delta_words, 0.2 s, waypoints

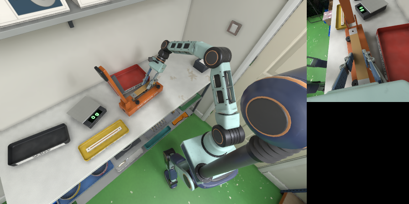R 0 738 656, -45 77 -46, -72 0 70, 35. Base. Camera 873, 5 82 57, 100 -6 0

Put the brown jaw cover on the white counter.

R right 3 up 7 near 4 tipaway 0 close 7 B500500500
